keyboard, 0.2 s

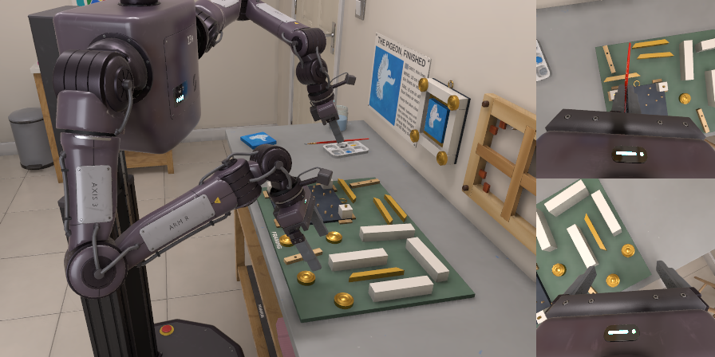R 109 580 786, 48 87 -11, -22 0 -98, 110. L 207 528 1233, 42 91 -2, -4 0 -100, 3. Base. Camera 725, 0 47 88, 100 -1 0

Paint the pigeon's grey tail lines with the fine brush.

L> x3 B 0 0 6.6
